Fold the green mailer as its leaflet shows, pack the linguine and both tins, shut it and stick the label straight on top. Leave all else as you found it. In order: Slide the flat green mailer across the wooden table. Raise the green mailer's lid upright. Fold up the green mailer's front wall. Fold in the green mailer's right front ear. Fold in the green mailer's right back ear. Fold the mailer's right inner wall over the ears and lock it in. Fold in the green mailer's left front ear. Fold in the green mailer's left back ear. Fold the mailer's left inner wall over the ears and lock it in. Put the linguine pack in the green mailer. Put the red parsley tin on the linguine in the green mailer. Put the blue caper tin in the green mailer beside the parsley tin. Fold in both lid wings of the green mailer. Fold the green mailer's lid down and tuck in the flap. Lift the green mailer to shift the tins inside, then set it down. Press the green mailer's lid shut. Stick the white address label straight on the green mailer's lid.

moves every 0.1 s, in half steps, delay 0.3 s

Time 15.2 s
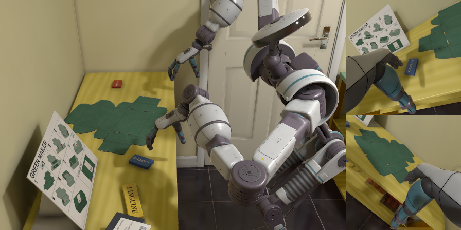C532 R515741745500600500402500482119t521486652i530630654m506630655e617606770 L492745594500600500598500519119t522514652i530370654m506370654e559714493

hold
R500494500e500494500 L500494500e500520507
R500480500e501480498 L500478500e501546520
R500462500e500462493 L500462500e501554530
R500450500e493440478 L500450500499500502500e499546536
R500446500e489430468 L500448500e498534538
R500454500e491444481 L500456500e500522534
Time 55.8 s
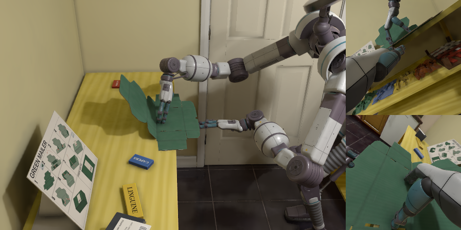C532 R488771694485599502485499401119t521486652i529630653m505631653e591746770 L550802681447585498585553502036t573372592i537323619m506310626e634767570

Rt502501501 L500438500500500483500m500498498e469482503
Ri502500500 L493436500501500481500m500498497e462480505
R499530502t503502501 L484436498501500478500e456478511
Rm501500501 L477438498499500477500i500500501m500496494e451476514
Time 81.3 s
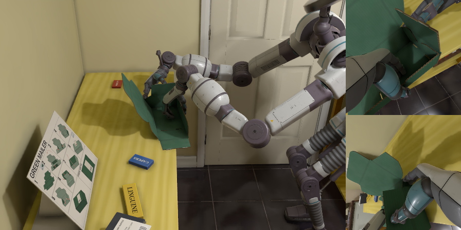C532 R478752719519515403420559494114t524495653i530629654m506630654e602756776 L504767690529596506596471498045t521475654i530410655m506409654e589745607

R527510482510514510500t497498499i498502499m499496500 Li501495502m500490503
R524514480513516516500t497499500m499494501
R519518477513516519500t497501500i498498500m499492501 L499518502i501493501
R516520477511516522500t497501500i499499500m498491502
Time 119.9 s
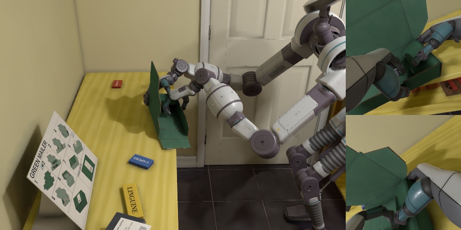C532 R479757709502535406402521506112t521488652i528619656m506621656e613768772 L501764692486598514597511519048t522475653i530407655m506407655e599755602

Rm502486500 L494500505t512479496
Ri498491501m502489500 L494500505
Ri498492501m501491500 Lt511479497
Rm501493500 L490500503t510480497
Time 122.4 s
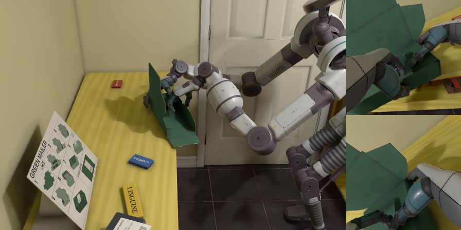C532 R480758707505533406403524503117t523486652i529617656m506630654e613768771 L507758695487599508595510529043t522470653i530407655m506407655e595753608

L499450504t504498500e479474509
Rt499502500i501497500 L499468504t504500500e485480504
Ri501498500 L500486500t501502500
Rt499503501i501500500 Lt500503500
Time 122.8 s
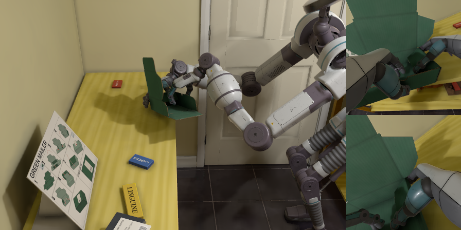C532 R480758707506532406403524503119t522484651i529619656m506630654e613768770 L507748695488599507595509530041t525468652i530407655m506407655e591749610

Ri501498501 Lt499504500
Rt498503500 Lt498504500
Ri500504499 Lt497505501
Ri500507498 L500500500t497504501
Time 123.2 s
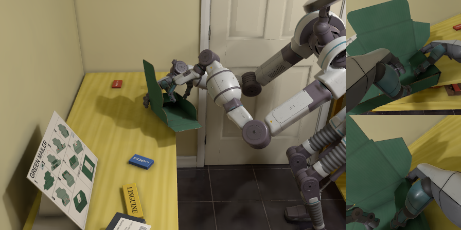C532 R480759707505533406403524503119t522485651i530618656m506630654e613768770 L507746695488599507595510530045t525471653i530407655m506407655e591748610

Rt499503501i500509497
Rt499505501
Rt499505501i500505499 Lt499501500
Rt499504500
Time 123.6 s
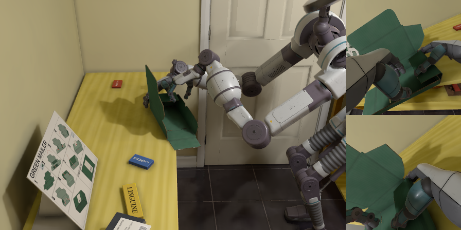C532 R480759707505533406403524503119t521487651i530624655m506630654e613768770 L507746695488599507595510530050t522477654i530407655m506407655e590748610

Rt499502500i500502500
hold
hold
Ri500499500
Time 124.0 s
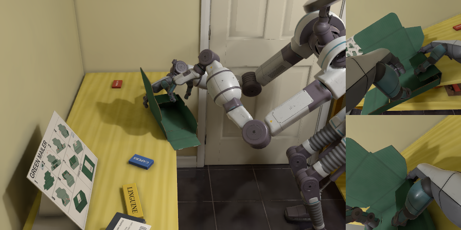C532 R480758707505533406403524503119t522490652i530631653m506630654e613768770 L507746695488599507595510530050t522477654i530407655m506407655e590748610

hold
Ri500499500
Rt500503501
Ri500503499
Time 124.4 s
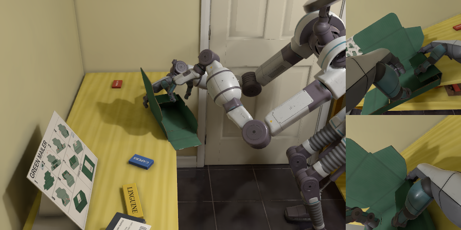C532 R480759707505533406403524503119t522489651i530628654m506630654e613768770 L507746695488599507595510530050t522477654i530407655m506407655e590748610

Ri500504499
Ri500505498
Ri500504498
Rt499501500i500501500
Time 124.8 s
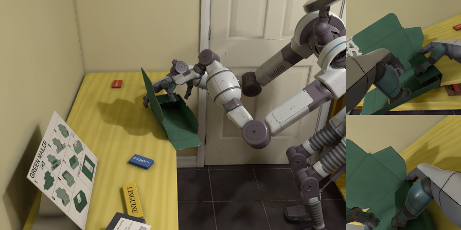C532 R480759707505533406403524503119t522489652i530627654m506630654e613768770 L507746695488599507595510530050t522477654i530407655m506407655e590748610

hold
hold
Rt498501500
hold
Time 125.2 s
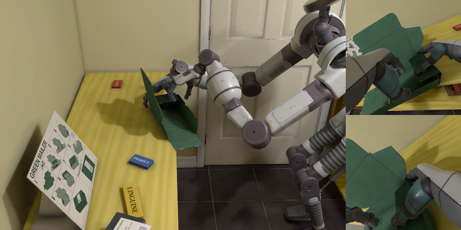C532 R480759707505533406403524503119t523491652i530631653m506630654e613768770 L507746695488599507595510530050t522477654i530407655m506407655e591748610

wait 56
L491500499502500501500t500498500i500502500m500502500
L481500496502498504500t500494500i500505500m500505500
L473500493504498505500t500491500i500508500m500509500
L469498493505498506500t500489500i500510500m500511500
L464500489505496506500t500490500i500511500m500507500
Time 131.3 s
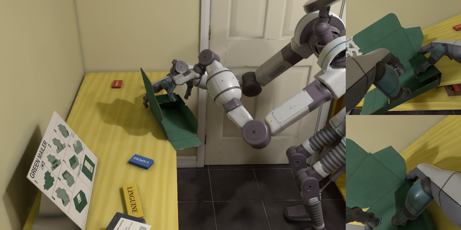C532 R480758707505533406403524503119t522491652i530630653m506630654e613768770 L506746695487599508595510531049t522477654i530408655m506407655e590748610

L459500488506496509500t500493498i500505499m500503499
L457500492506498509500t500501500i500501500m500502500
L456502496506498509500t500499500i500502500m500504500e498498496
L463504508507498507500t500495499i500504499m500502499e497498505
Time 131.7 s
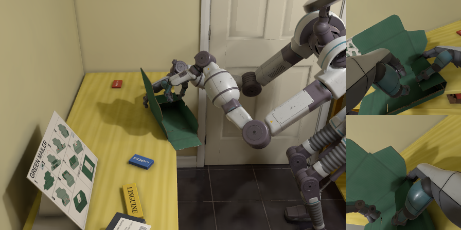C532 R480758707505533406403524503118t522491652i530630653m506630654e613768770 L498745693482598511593514533024t522464653i530420655m506418655e591748610

L470506515508498506500t501482495i500512497m500505498e499500512
Rt498501500 L478506521507498505500t500499500i500501500m500501500e498502516
L485508521505500503500t500498500i500501500m500502500
L489508519503500502500t499509503i500494502m500499501
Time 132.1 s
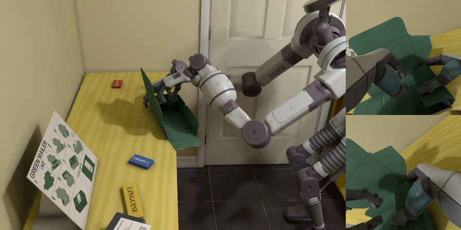C532 R480759707505533406403524503119t522491652i530630653m506630654e613768770 L490746694477596515592516535019t522461653i530423654m506421654e590747611

L490504515503500502500
L494502508
hold
hold
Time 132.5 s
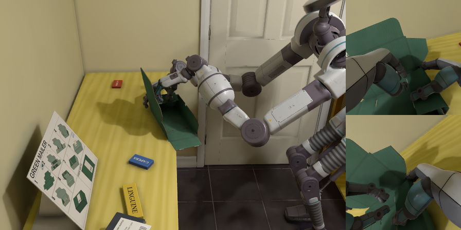C532 R480758707505533406403524503118t522491652i530630653m506630654e613768770 L487747698476595518592517536016t522459653i530424654m506423654e589748614

hold
hold
hold
Rt499501500
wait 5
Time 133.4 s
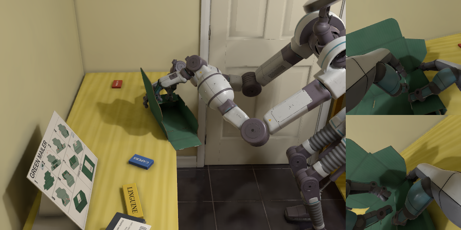C532 R480758707505533406403524503117t522492652i530630653m506630654e613768770 L486747699475595519592517536020t521462653i530422655m506422654e590748614

hold
hold
hold
hold
hold
hold
hold
hold
hold
hold
Rt498501500
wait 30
Rt499501500
hold
hold
hold
hold
hold
hold
hold
hold
hold
L499502502
L494506508
L491512513
L489518512
Rt498500500 L490520510
L494522505
R497498500 L499524502
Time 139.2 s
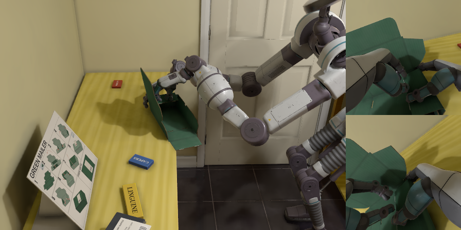C532 R480759707505533406403524503117t522492652i530630653m506630654e613768770 L485749701475595519592517536020t521462653i530422655m506422654e589748616

R490488508t500497500 L503522495
R484480516t501495500 L503520492
R485484514t502495500 L499514494
Rt504497500 Lt498504500
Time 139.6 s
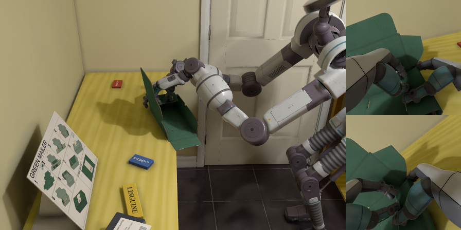C532 R480758707505533406403524503118t521492652i530630653m506630654e612768770 L484752701475595519592517536018t522460653i530422655m506422654e590750617

hold
Rt504499500
Rt504500500 Lt499504501
hold
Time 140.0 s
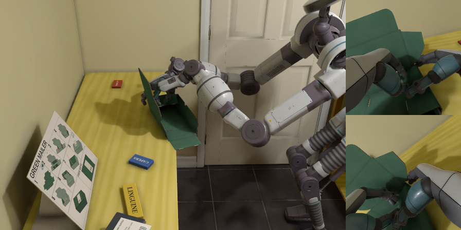C532 R477756709505533406403523503119t520486651i530630653m506630654e610766771 L484754700475595519592517536019t522461653i530422655m506422654e591750616

Rt504501500
R499500502t502507502i500496501m500499500
R492500519t501511502i500493501m500496500
R482498546t500513502i500492501m500492500 Lt499504501
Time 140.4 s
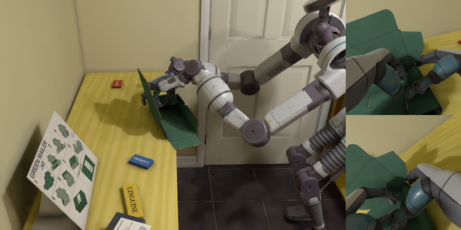C532 R477756709505533406403523503119t521485651i530630653m506630654e610766771 L484754700475595519592517536020t521462653i530422655m506422654e591750616

R474500572500498500500i500494500m500490500
R472504588500496503500i500495500m500495500
R488510570498488510500i500499500m500499500
R507518535495480518500i500498500m500498500
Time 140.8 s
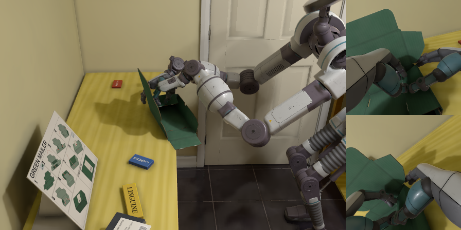C532 R475755715505533406403523503107t522496653i530622655m506625654e608763774 L484754700475595519592517536021t521463653i530422655m506422654e591750616

R521526508494474523500i500499500 L501504498t500501500
R526524501493472524500 L502504497
R528522495493472524500 L503504495
R529522486495474521500 L503504495
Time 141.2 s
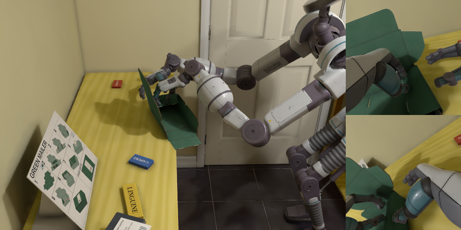C532 R474758727512531406401514492101t521498653i530619655m506620654e605760775 L484754700475595519592517536022t521464654i530422655m506422654e591750616

R524516476497482515500 L503504495t500500501
R516508470498492506500 L503504495
R509502477
hold
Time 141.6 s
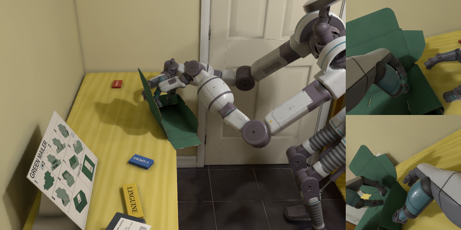C532 R481762725525530408404497472100t521498653i530618655m506619654e604760772 L485755699475595519592517536021t521463653i530422655m506422654e592751615

Lt500501499
hold
L502502501
R502500501 L505508503504500498500t501500500
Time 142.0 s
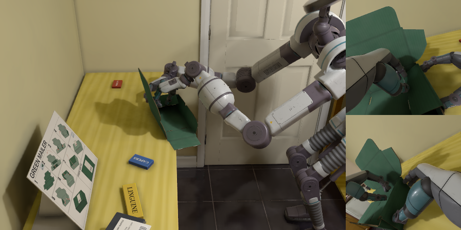C532 R483763722527530408405495471100t521498653i530618655m506619654e605761771 L485755699475595519592517536020t521462654i530422655m506422654e592751614

R502500504500502500500 L509516509509500494500e508508499
L511522512516500492500e512514501
R500500503500502500500 L510524514519498491500t501502501e513518506
R500502500 L506528516516496492500
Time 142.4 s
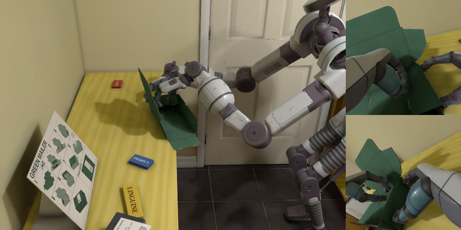C532 R483763722526530408404495471100t521498653i530618655m506619654e605762771 L487757700477595522592514537019t521461653i530422655m506422654e593752614

Rt501501501 L503528517513496495500t501505501
Ri500501500 L501532520513498495500
L499538526513498495500t502509502
R499504492i501502500 L498540528510498497500t503510502
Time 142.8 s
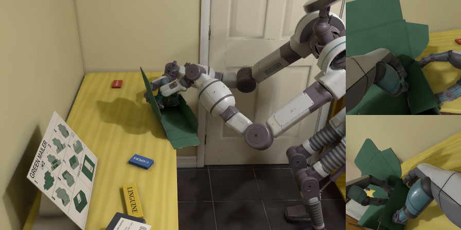C532 R483762722526530408404495472101t520497653i530617655m506619654e605762771 L488760702481593531592505539015t520457652i530422655m506422654e595755616

R500506486t503501501 L496540529t504511503
Rt503504501i502499500m500498500 L494540533t505512503
R501508478t503507501i502497500m500497500 L492540539t505513504
R500508476t503511501i502494501m500496500 L491542540t504505502i501500500m500501500
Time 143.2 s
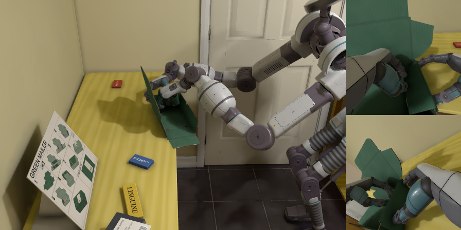C532 R483762724525530408404495472101t519496653i528617655m506619654e605761772 L488761705481590539591501541015t519457651i529422654m506422654e597757618

R502508470 L493544541t504500501i501503500m500502500
Rt504509501i503495501m500499500 L493544537t505499501
Rt504506501i503497501m500501500 Lt505500501i501503500
Rt505505501i504498501
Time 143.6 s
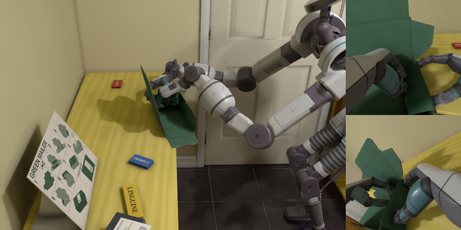C532 R483762726525530408404496473099t517497653i527617654m506616654e606761773 L487760707481590539591501542014t517457651i529422654m506422654e596757620

Rt505504501m500502500 Lt506502501i502502500m500499500
Rt505503501i504499501 Lt506504502
R501510471m500502500 L496536527i502501500
R501506481500498500500t505502501 L497524518501502498500m500499500
